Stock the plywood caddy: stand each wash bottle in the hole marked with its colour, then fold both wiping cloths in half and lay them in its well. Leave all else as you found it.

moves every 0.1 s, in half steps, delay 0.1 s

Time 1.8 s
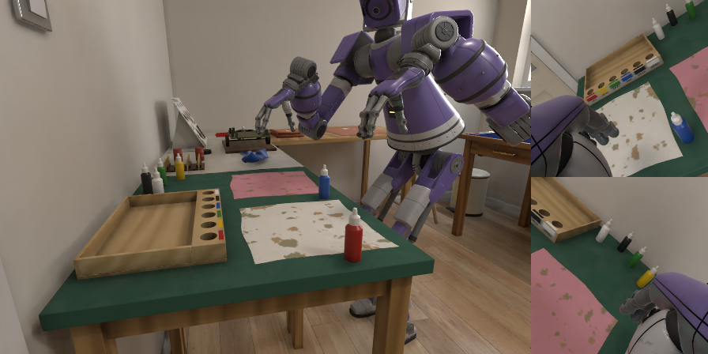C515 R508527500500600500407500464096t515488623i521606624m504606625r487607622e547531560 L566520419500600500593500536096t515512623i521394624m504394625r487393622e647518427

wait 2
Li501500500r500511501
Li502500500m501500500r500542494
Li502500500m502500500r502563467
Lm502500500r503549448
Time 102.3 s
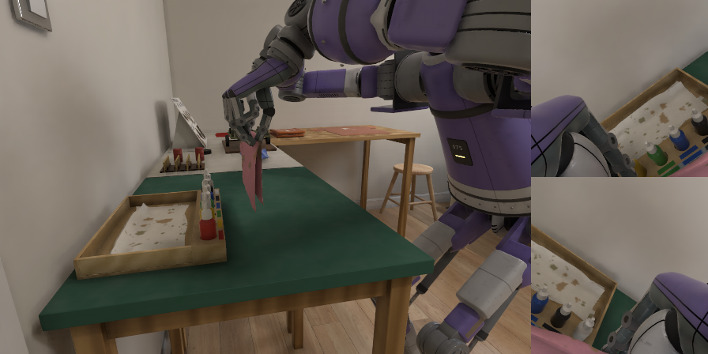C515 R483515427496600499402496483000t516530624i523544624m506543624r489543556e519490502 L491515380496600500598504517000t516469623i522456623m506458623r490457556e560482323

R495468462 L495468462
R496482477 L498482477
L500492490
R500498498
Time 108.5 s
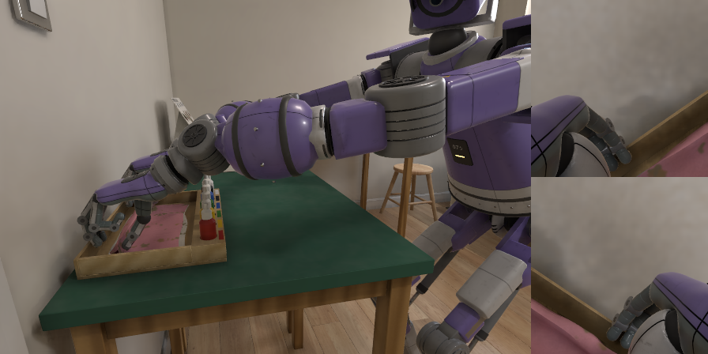C515 R426555409466594494408465484028t515525625i524568626m506568626r490540565e514511473 L434555362466594494592535517028t515474625i523432625m506432626r490460566e545507350

hold
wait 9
R500494500 L502494500
R502486500 L502486500
R504472501 L504474501
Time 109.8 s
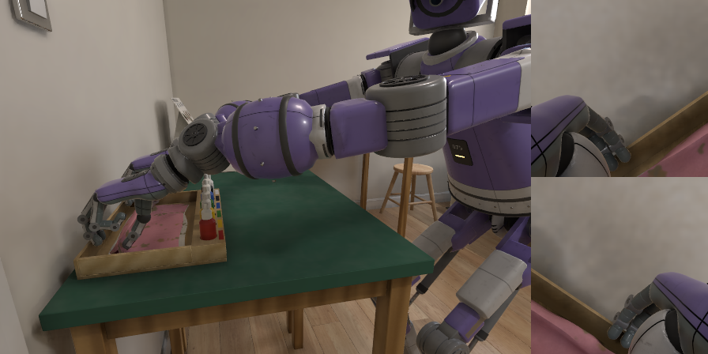C515 R426554409466594494408465484028t515525625i524568626m506568626r490540566e514510473 L434554362466594494592535517028t515475625i523432625m506432625r490460566e545507349

R506462501 L506464501
R510454502 L510454502
R516452503 L516452503500500498500
R527452505500500498500 L526452503501500496500
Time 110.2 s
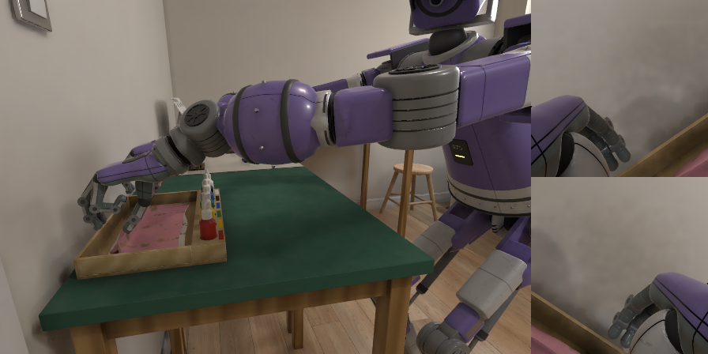C515 R427546409466594494408465484028t515525625i524568626m506568626r490540566e514508475 L436547363466594494592535517028t515474625i523432625m506432625r490460566e546504346

R540454506501500494500e498472530 L539452508501500494500e516470458
R555452511502500492500 L555450509501500494500e524468448
R569450513502500490500t500499500i500502500m500502500 L569450511502500492500t500502500i500498500m500498500e527466446
R581448514502500490500t500493500i500508500m500507500 L583448514502500488500t500508500i500492500m500492500
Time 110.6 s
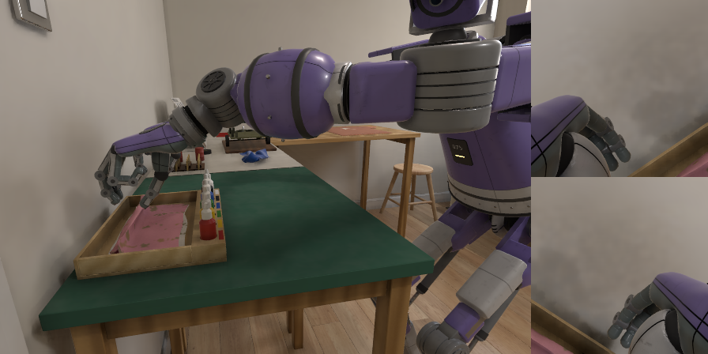C515 R439535412470595494406469483029t515525625i524568626m506569626r490540566e514501485 L447535365470595495594531517029t515475625i523431625m506431625r490460566e551497334

R589450515502500488500t500488500i500513500m500512500 L590450518503500486500t500513500i500487500m500487500
R597452517503500486500t500486500i500513500m500513500 L596454519503500486500t500514500i500487500m500487500
R599464517503500484500e508476532 L599464517503500484500
R601472518503500482500e508474530 L599472517503500482500
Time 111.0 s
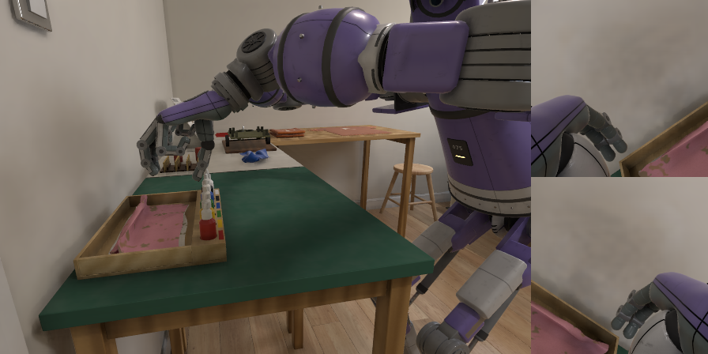C515 R459525415478597496404477483057t515511625i524583626m506583626r490540566e516497493 L467525368478598496596522518058t515489625i524417626m506417625r490460566e558491324

R596480519503500484500e508478524 L595478516503500484500
R582486516503500486500 L582486516501502486500
R569488511503500486500 L571488514501500486500
R547492507 L549492510502500490500
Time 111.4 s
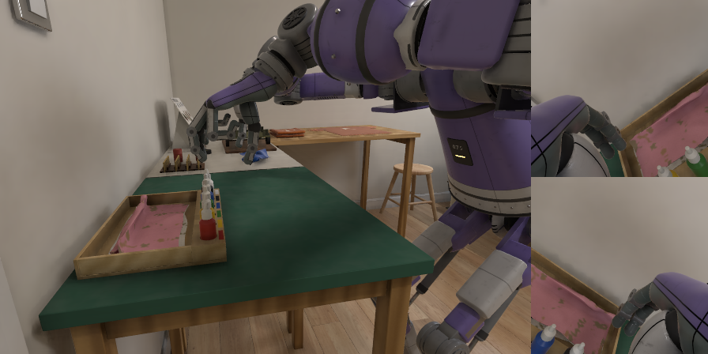C515 R477522418487599497402486483059t515509625i524584626m506584626r490540566e517494498 L486522372487599497598513518060t515491625i524416625m506416625r490460566e564488319

R528496503503500494500 L527496505501500494500e507490493
R514498503 L512500502e502490498
hold
hold
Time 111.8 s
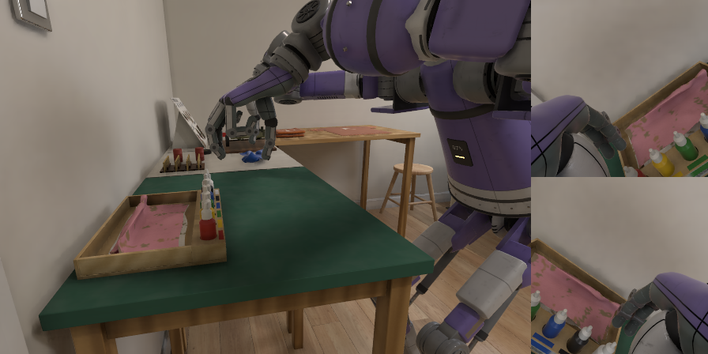C515 R481521419489599499402489482059t515509625i524584626m506584626r490540566e517494498 L489521372490599498598511518060t515491625i524416625m506416625r490460566e565487318

L500500500
hold
hold
hold
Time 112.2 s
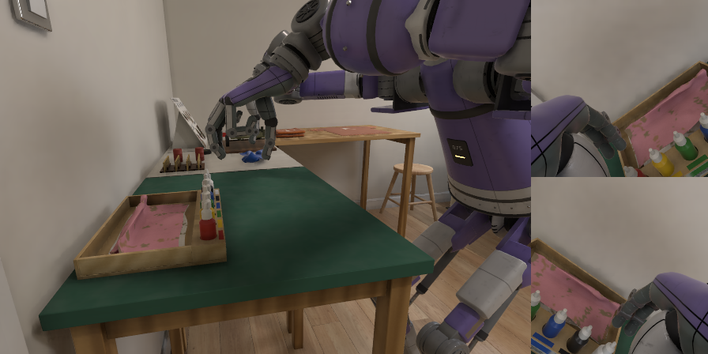C515 R481521419489599499402489482059t515509625i524584626m506584626r490540566e517494498 L489521372490599498598510518060t515491625i524416625m506416625r490460566e565487318

hold
hold
hold
hold
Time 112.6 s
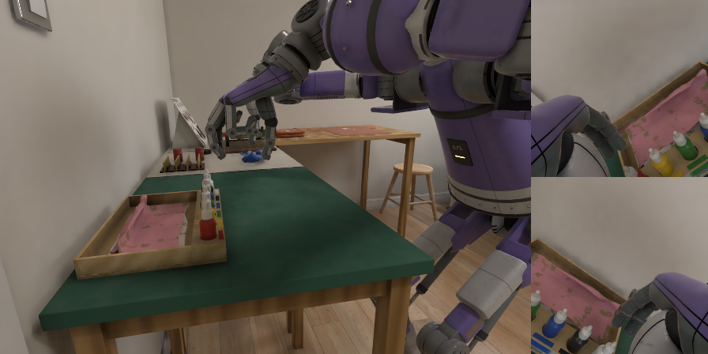C515 R481521419489599499402489482059t515509625i524584626m506584626r490540566e517494498 L489521372490599498598510518060t515491625i524416625m506416625r490460566e565487318

done
